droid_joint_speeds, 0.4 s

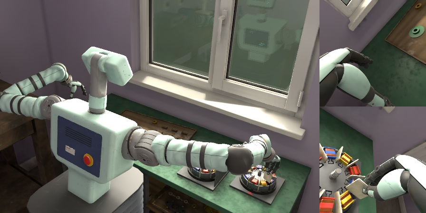R joints 29 103 -39 98 79 -49 73, 486 -563 875, 0 0 -100, 86 -52 0, 0, tips 13 34 104, 20 44 105, 6 45 105. L joints -33 75 55 128 104 -82 43, 357 457 970, 0 0 -100, -100 0 0, 81, tips 13 10 103, 18 -89 104, 3 -90 105. Torso joints 191. Base. Camera -662 -787 1782, 72 50 -49, 58 -82 1

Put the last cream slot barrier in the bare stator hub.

[-0.13, 0.04, 0.00, 0.13, -0.50, 0.14, 0.52, 1.00, 0.000, 0.000, 0.000, 0.000, 0.000, 0.000, 0.000, 0.000, 0.000, 0.00, 0.00, 0.00, 0.00, 0.00, 0.00, 0.00, 0.00, 0.000, 0.000, 0.000, 0.000, 0.000, 0.000, 0.000, 0.000, 0.000, 0.000, 0.000, 0.000, 0.000]
